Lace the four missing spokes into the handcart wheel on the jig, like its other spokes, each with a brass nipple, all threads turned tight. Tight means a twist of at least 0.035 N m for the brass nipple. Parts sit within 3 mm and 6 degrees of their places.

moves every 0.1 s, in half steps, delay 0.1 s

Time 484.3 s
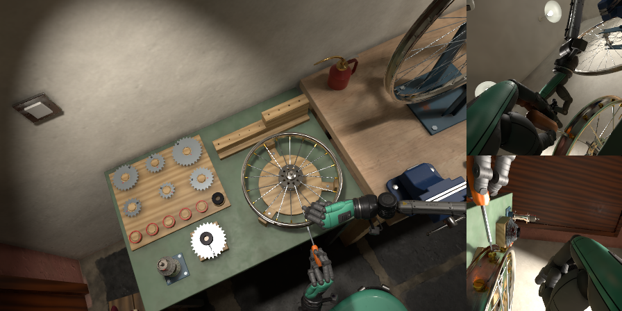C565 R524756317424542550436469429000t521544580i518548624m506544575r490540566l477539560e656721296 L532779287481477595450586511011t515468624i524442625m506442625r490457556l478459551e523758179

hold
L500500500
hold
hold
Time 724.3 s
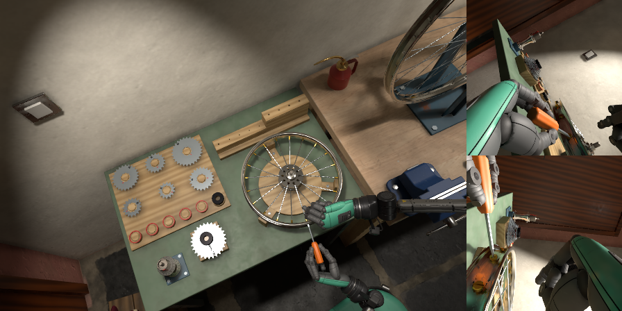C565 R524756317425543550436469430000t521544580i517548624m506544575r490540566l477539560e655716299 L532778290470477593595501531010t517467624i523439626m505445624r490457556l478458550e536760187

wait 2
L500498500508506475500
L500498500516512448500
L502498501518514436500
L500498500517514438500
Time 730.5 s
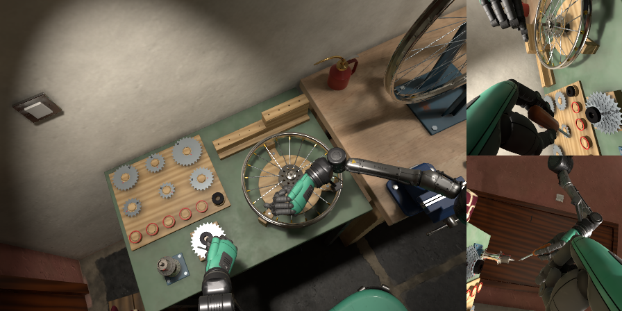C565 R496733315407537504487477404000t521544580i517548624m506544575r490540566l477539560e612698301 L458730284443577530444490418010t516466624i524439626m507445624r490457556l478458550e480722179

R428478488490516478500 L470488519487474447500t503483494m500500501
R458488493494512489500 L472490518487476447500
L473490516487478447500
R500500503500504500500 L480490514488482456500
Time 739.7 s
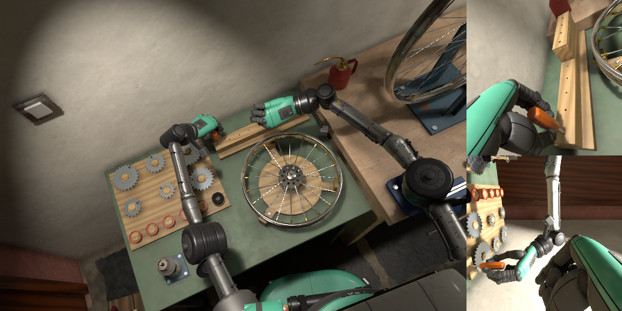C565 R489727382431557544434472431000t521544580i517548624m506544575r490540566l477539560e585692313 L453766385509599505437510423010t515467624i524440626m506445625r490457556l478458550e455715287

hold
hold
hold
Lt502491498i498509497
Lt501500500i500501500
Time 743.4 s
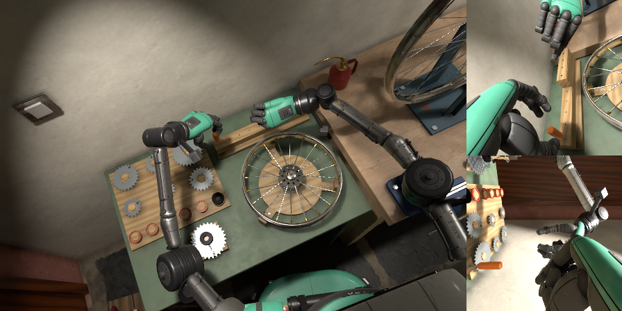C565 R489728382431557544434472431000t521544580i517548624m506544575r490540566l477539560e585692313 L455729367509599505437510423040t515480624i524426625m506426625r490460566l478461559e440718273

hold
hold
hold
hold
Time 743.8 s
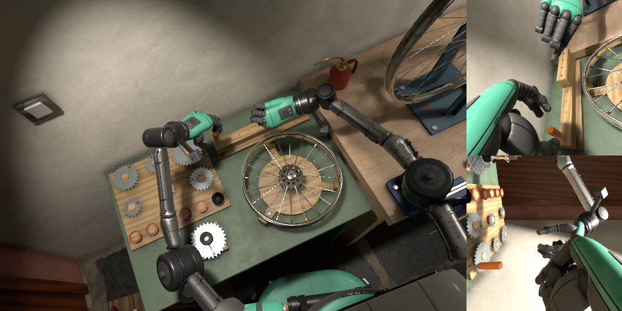C565 R489727382431557544434472431000t521544580i517548624m506544575r490540566l477539560e585692313 L455729367509599505437510423040t515480624i524426625m506426625r490460566l478461559e440718273

done
